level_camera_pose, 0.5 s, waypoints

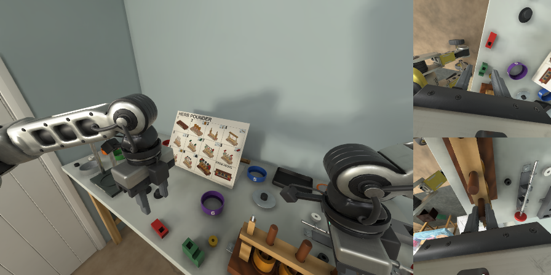R 251 324 121, 22 97 -13, 51 0 86, 15. L -122 275 229, 0 100 0, 51 0 86, 43. Base. Camera 477, 0 44 90, 100 0 0
R563581280522597487551500586015 L470569307500600500551500586043 B500500500

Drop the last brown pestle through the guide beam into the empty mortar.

R563581280522597487550500586030
